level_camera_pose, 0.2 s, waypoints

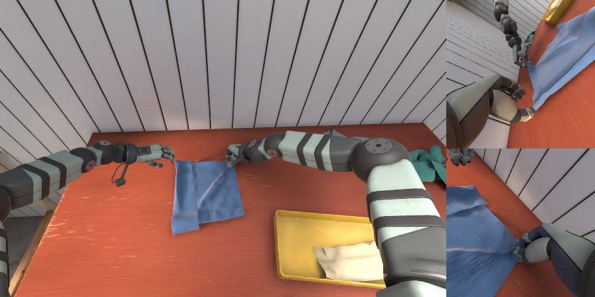R 25 651 469, -24 97 -7, -30 0 95, 0, tips 12 38 103, 19 43 106, 3 38 106, -11 38 102. L -202 616 447, 32 91 26, -90 38 -23, 30, tips 13 -18 104, 17 -60 105, 3 -61 105, -11 -61 102. Base. Head -3 50. Camera 1530, 0 77 64, 100 0 0
R506663367476597493470500595000t500500500i500500500m500500500r500500500 L450654362532591526410538477030t500500500i500500500m500500500r500500500 B500500500 E500500

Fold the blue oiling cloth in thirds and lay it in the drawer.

R506663367476597493470499595000t507534476i496476486m502488491 L449651361531592525411538474030
